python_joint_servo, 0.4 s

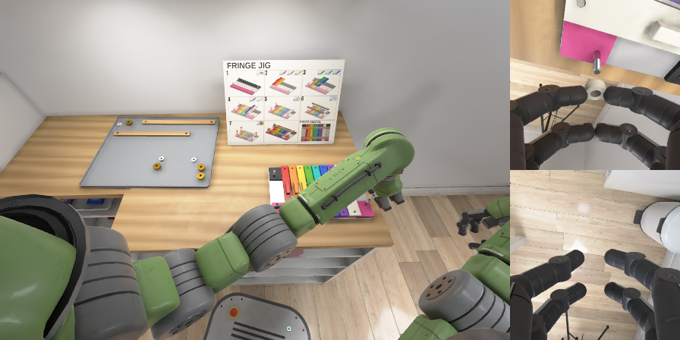R joints 40 -5 90 32 110 159 45, 423 -485 94, 0 0 -100, 91 42 0, 18, tips 18 -17 147, 18 17 146, -18 17 146, -18 -17 146. L joints -45 21 57 32 39 -104 -71, 511 -270 76, 21 -36 -91, 86 50 0, 13, tips 19 14 131, 18 -14 131, -18 -8 129, -18 8 129. Torso joints 604. Base. Camera 105 14 642, 58 14 -81, 24 -97 0
right.servo_j([0.695, -0.089, 1.564, 0.562, 1.925, 2.771, 0.794])
right.gripper.move(0.018)
right.move_thumb(0.018, -0.017, 0.147)
right.move_index(0.018, 0.017, 0.146)
right.move_middle(-0.018, 0.017, 0.146)
right.move_ring(-0.018, -0.017, 0.146)
left.servo_j([-0.782, 0.367, 1.000, 0.556, 0.682, -1.817, -1.245])
left.gripper.move(0.013)
left.move_thumb(0.019, 0.014, 0.131)
left.move_index(0.018, -0.014, 0.131)
left.move_middle(-0.018, -0.008, 0.129)
left.move_ring(-0.018, 0.008, 0.129)
torso.move(0.604)
base.move(0.000, 0.000, 0.000)

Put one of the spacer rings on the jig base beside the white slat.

right.servo_j([0.696, -0.088, 1.563, 0.561, 1.926, 2.771, 0.794])
left.servo_j([-0.789, 0.345, 0.999, 0.578, 0.650, -1.797, -1.257])
left.gripper.move(0.000)
left.move_thumb(0.019, 0.011, 0.130)
left.move_index(0.018, -0.010, 0.130)
